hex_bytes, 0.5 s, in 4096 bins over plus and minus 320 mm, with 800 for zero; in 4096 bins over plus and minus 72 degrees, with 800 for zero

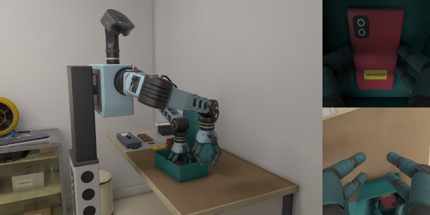R 179 401 1021, 0 100 0, -99 0 -16, 30, tips 19 -23 131, 19 23 131, -19 23 131, -19 -23 131. L 91 524 1258, 0 100 0, 87 0 48, 65, tips 19 39 131, 19 -42 131, -19 -42 131, -19 39 131. Base. Camera 541, 0 17 98, 100 1 0

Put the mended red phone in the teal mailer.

800800800800800800BC280080080080080080080080080080080080080080080080080080049080087F80880075F80E80075A8088008B280F800800800
